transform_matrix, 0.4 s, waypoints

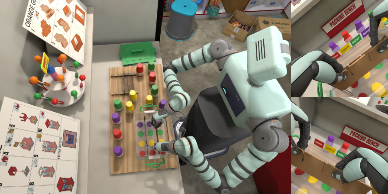R 471 13 140, 19 37 -91, 97 -20 13, 0, tips 13 32 104, 17 44 106, 5 44 104. L 486 117 144, -1 -18 -98, -99 15 -2, 0, tips 12 -35 105, 18 -46 105, 3 -46 105. Base. Camera 617 286 1109, -12 -42 -90, -97 25 1
right matrix: 0.134 0.972 0.194 0.471 0.909 -0.199 0.367 0.013 0.396 0.127 -0.910 0.140; gripper: 0.000; thumb: 0.013 0.032 0.104; index: 0.017 0.044 0.106; middle: 0.005 0.044 0.104
left matrix: -0.153 -0.988 -0.009 0.486 -0.971 0.152 -0.184 0.117 0.184 -0.020 -0.983 0.144; gripper: 0.000; thumb: 0.012 -0.035 0.105; index: 0.018 -0.046 0.105; middle: 0.003 -0.046 0.105
base: 0.000 0.000 0.000

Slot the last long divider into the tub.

right matrix: 0.135 0.972 0.194 0.472 0.909 -0.199 0.367 0.012 0.395 0.127 -0.910 0.102; thumb: 0.014 0.044 0.100; index: 0.017 0.037 0.103; middle: 0.004 0.038 0.101
left matrix: -0.151 -0.988 -0.017 0.485 -0.972 0.152 -0.180 0.117 0.181 -0.011 -0.983 0.106; thumb: 0.014 -0.047 0.100; index: 0.017 -0.038 0.102; middle: 0.004 -0.043 0.104
